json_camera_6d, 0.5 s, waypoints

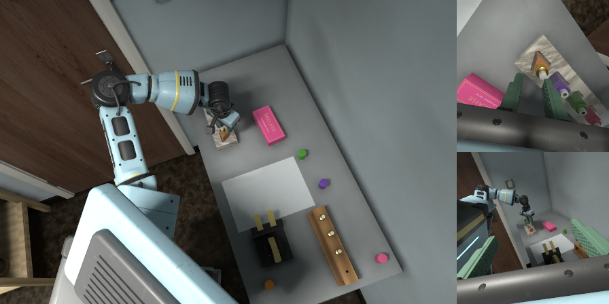R 77 434 607, -4 -90 44, 99 -8 -7, 110. L -9 -92 1174, 10 36 93, -78 -55 30, 30. Base. Camera 1171, -11 -37 -92
{"right": {"position": [0.077, 0.434, 0.607], "rotation": [-0.096, -0.434, -0.896, 0.995, -0.076, -0.070], "gripper": 0.110}, "left": {"position": [-0.009, -0.092, 1.174], "rotation": [-0.615, 0.754, -0.232, -0.783, -0.547, 0.298], "gripper": 0.030}, "base": [0.000, 0.000, 0.000]}

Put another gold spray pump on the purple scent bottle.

{"right": {"position": [0.077, 0.434, 0.607], "rotation": [-0.095, -0.434, -0.896, 0.995, -0.075, -0.069], "gripper": 0.110}, "left": {"position": [0.100, -0.047, 1.130], "rotation": [-0.376, 0.876, -0.302, -0.921, -0.319, 0.224], "gripper": 0.030}, "base": [0.000, 0.000, 0.000]}
